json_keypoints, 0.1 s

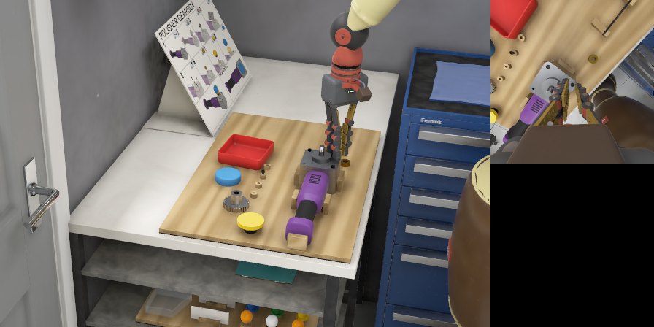R 466 -111 96, 0 0 -100, -79 -61 0, 14. Base. Camera 385 1549 943, 15 -87 -48, -98 -19 2
{"arm": {"points": [466.6, -111.1, 216.0, 479.7, -100.7, 96.0, 452.7, -121.5, 96.1]}, "base": [0.0, 0.0, 0.000]}

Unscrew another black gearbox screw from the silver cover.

{"arm": {"points": [466.6, -111.1, 216.0, 474.2, -104.9, 96.0, 458.2, -117.2, 96.1]}}
